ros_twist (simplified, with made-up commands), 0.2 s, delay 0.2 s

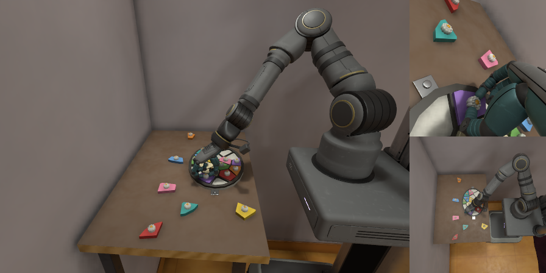R 440 -10 868, 0 0 -100, 94 34 0, 8, tips 15 23 91, 15 52 92, 6 37 57. Base. Camera 383 513 1289, 9 -88 -47, -99 -10 -1

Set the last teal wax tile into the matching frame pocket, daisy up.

twist: {linear: {x: 0.019, y: 0.063, z: 0.094}, angular: {x: 0.00, y: 0.00, z: -0.40}}
gripper: {position: 0.018}
thumb: {thumb_x: -0.001, thumb_y: -0.010, thumb_z: -0.005}
index: {index_x: -0.001, index_y: 0.029, index_z: -0.005}
middle: {middle_x: 0.000, middle_y: 0.000, middle_z: 0.012}
cmd_vel: {linear: {x: 0.000, y: 0.000}, angular: {z: 0.00}}
